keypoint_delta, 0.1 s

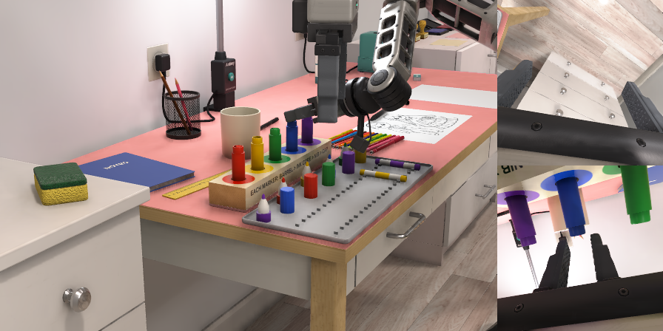R 87 344 1422, -73 34 59, -63 0 -78, 26. L 93 190 855, 0 100 0, -19 0 -98, 110. Base. Camera 1212, 0 30 95, 100 1 0

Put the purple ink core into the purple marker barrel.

R500500500500500500500500500 B500500500
